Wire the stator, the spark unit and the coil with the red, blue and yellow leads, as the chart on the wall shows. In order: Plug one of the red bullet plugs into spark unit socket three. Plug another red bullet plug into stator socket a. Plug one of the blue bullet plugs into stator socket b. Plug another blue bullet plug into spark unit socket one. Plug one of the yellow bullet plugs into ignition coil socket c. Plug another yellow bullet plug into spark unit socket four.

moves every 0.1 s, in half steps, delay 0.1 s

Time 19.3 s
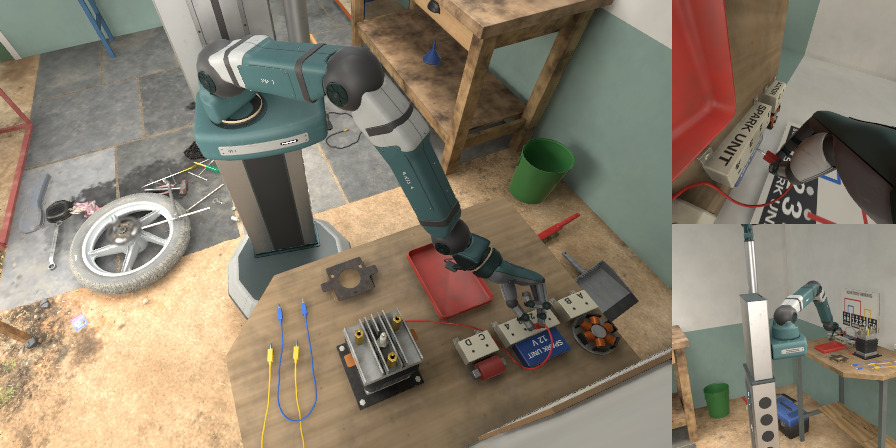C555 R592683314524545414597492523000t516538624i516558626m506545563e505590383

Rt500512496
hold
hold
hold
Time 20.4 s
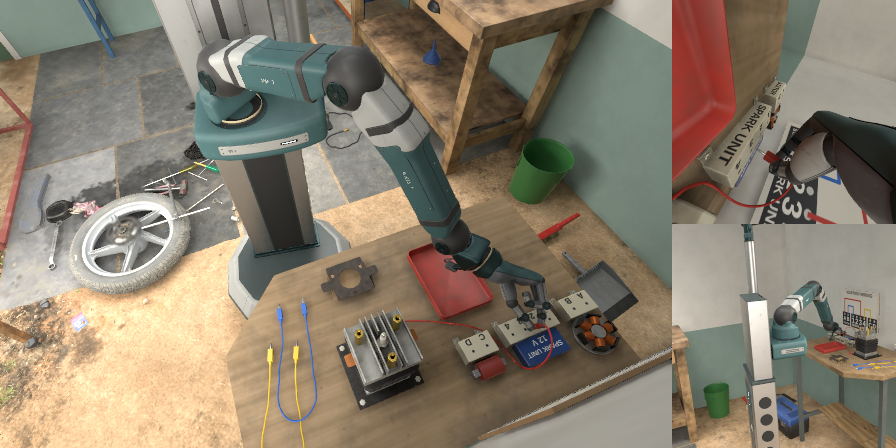C555 R592683314524545414597492523000t516538624i516558626m506545563e505590383

R494434502
R484406505
R451384511500504500500
R411370522500506500500t499515495i502484495
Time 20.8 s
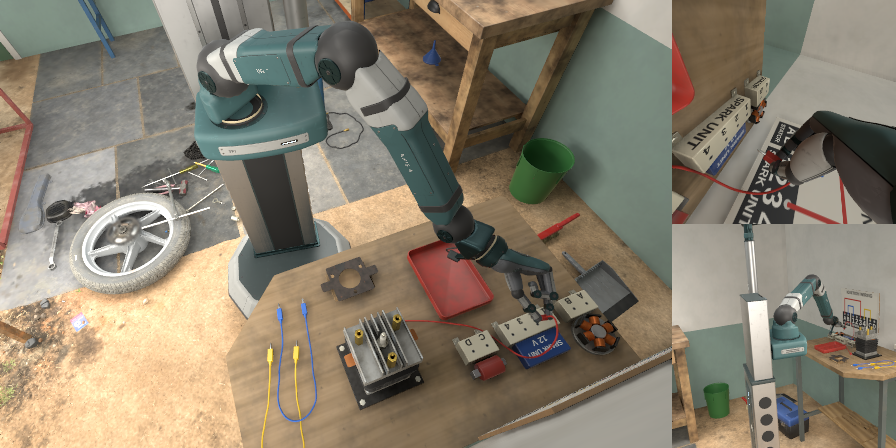C555 R590670314524545414597492523000t516538624i516558626m506545563e502579385

R362362535502508502500t499517494i503482493
R324362543504512504500t500519493i504479492
R307368547507516508500t501521491i504477490
R302376545509518511500t502524490i504475489
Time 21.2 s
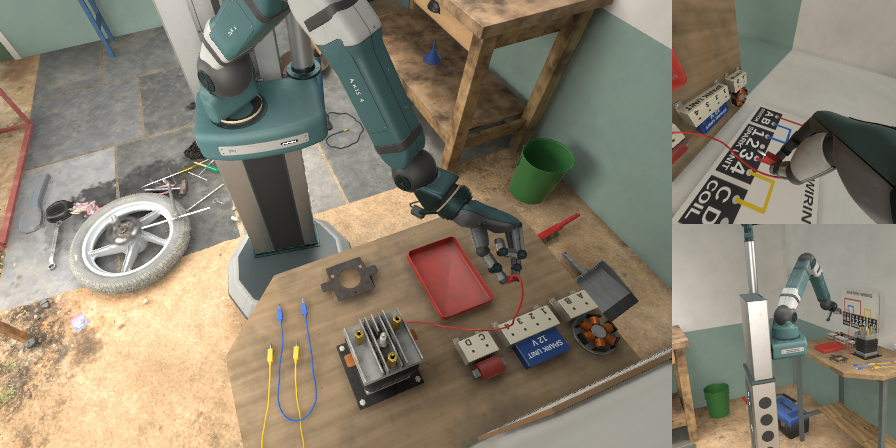C555 R563640322518546413598493517000t515538624i516558626m506545563e480547396

R320374538511518513500t503524490
R346366532513518513500t507523490
R385362521515516513500t509524490
R427360511515510515500
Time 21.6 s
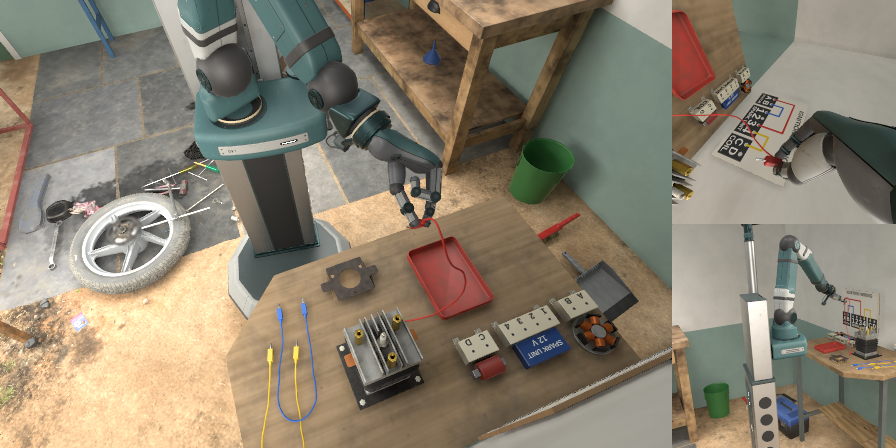C555 R525612331504553415600500505000t510539624i517557626m506545563e445528423

R460364501515506515500
R482374499515504513500
R490402501513502511500
R492432505513500511500
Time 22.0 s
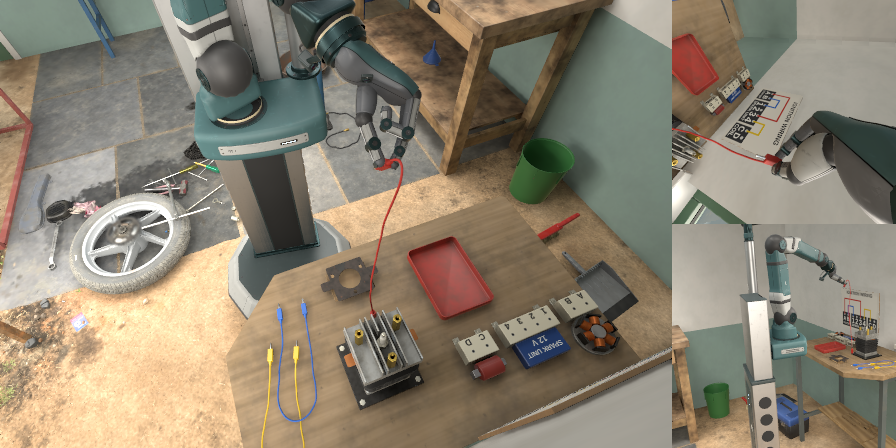C555 R514583334494562422600510501000t512538624i517557626m506545563e431528437

R494462506511500509500t508524489
R497484508507498508500
R499496508506498506500
R499496508506498506500
